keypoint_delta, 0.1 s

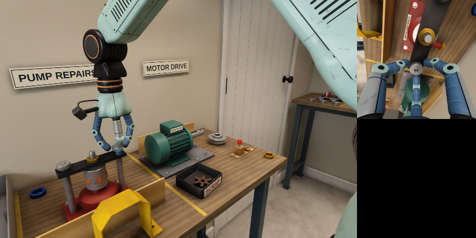R -169 239 500, -1 100 0, -44 0 90, 35, tips 0 -26 146, 22 13 146, -22 13 146. Base. Camera 390, -1 31 95, 100 2 0

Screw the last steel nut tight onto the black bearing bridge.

R500500500525500516475500484t500500500i500500500m501500500 B500500500
